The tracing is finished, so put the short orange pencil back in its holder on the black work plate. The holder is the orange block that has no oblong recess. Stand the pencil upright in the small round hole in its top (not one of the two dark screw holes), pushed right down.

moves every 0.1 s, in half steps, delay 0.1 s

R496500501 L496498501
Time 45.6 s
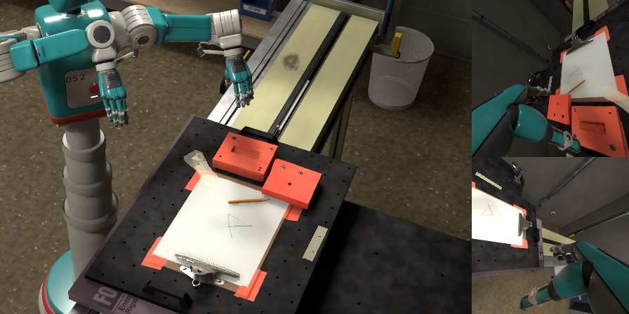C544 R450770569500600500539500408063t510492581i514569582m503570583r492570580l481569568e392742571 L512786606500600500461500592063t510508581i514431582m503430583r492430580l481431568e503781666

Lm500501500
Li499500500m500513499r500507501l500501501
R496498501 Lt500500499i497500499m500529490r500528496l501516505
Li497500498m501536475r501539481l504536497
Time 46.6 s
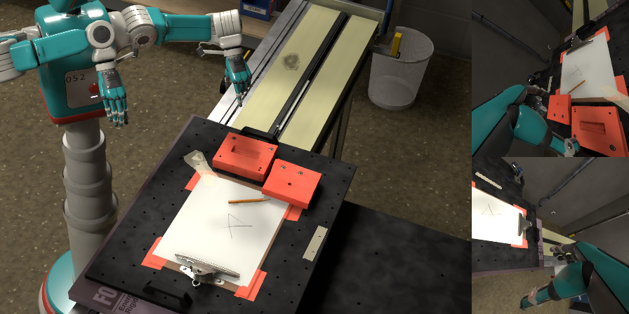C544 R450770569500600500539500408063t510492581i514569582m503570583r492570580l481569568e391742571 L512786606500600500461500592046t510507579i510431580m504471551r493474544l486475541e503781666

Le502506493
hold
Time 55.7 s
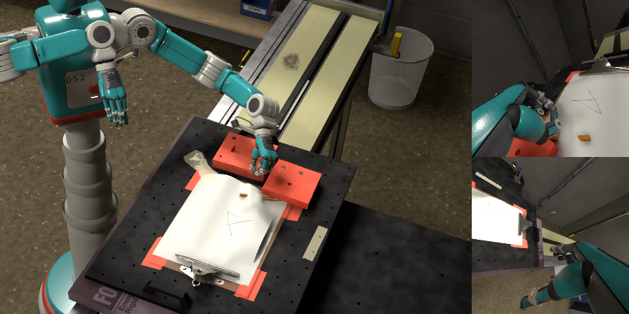C544 R450770569500600500539500408063t510492581i514569582m503570583r492570580l481569568e391742571 L526819574466582453448525582000t511475572i513469572m504471543r493472538l486473534e498801648

L490510502509514490500t500508501i498487501m500500505r501502503l500501504
L487516501512520487500t500508501m500500504r500501502
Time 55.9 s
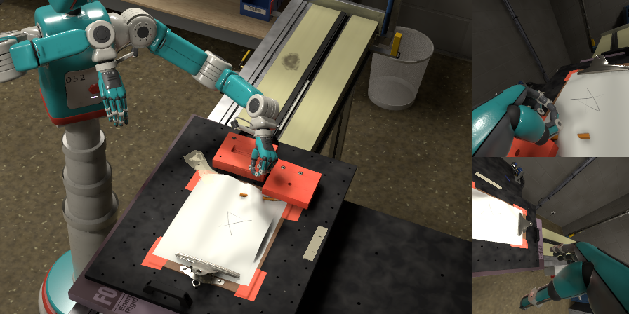C544 R450770569500600500539500408063t510492581i514569582m503570583r492570580l481569568e392742571 L525820574467583456451524584000t511475572i513466572m504471544r493472539l486473535e498800647

L485518500516524485500
L485520500519524484500m500500502r500500501
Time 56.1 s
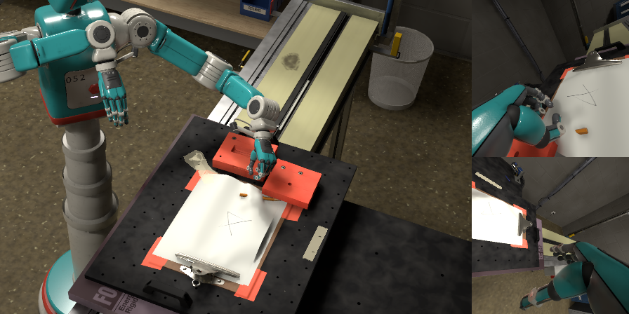C544 R450770569500600500539500408063t510492581i514569582m503570583r492570580l481569568e392742571 L525822574468587462458523588007t511481572i511457573m504471547r494473541l486474538e498800646

L485522500519526482500r500500501
L485522500519526482500r500500501
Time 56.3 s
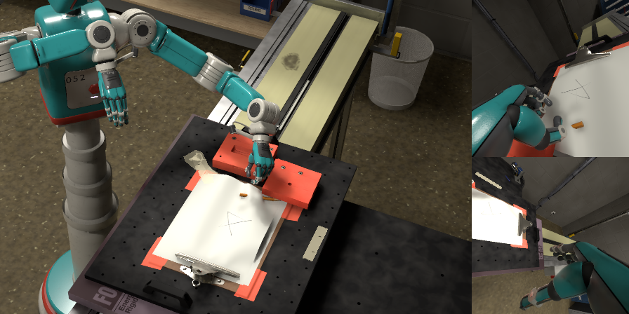C544 R450770569500600500539500408063t510492581i514569582m503570583r492570580l481569568e392742571 L523824574470591471468519593010t511483573i511455573m504471548r493473541l485474538e499799644

L485520500519526482500r500500501
L485520500519526482500r500500501
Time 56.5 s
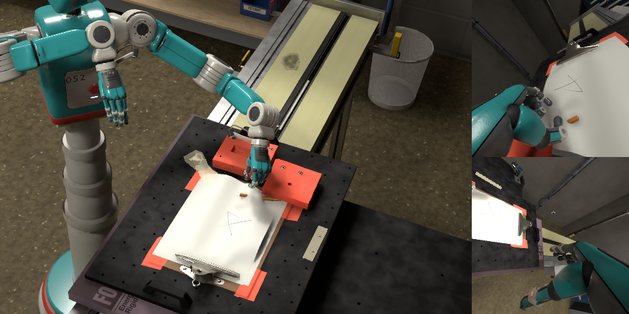C544 R450770569500600500539500408063t510492581i514569582m503570583r492570580l481569568e392742571 L522827573473594480478514597010t511483573i511455573m504472549r493473542l485474539e499799642

L485518500515524483500r500500501
L487516501514520486500r500500501
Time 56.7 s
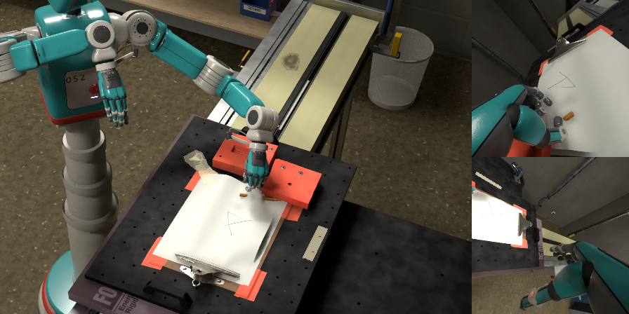C544 R450770569500600500539500408063t510492581i514569582m503570583r492570580l481569568e392742571 L521829573478597489488508599010t511483573i511455573m504472549r493473542l485474539e499798639

L490512502511516489500
L494510500508510493500
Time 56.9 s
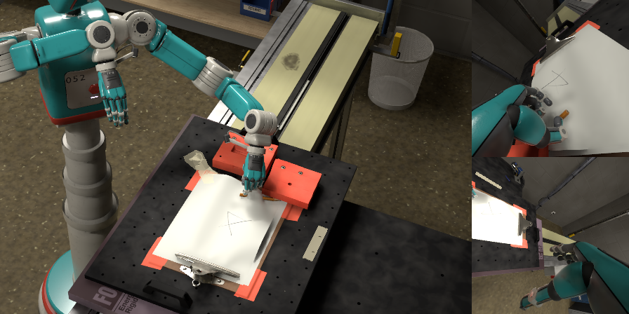C544 R450770569500600500539500408063t510492581i514569582m503570583r492570580l481569568e392742571 L520831573483598496496503600010t511483573i511455573m504472549r493473543l485474539e498798637

hold
L494500502501502497500
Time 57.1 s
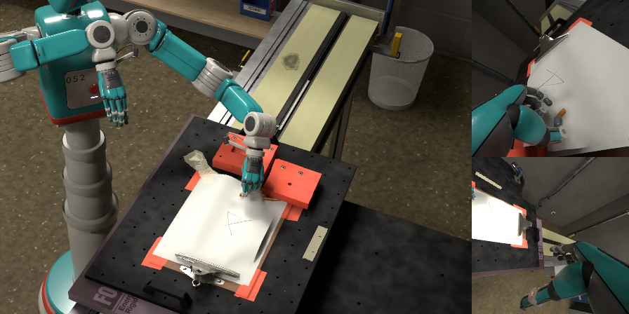C544 R450770569500600500539500408063t510492581i514569582m503570583r492570580l481569568e392742571 L520833573485599500501500600010t511483573i511455573m504472549r493473543l485474539e498798636

hold
hold
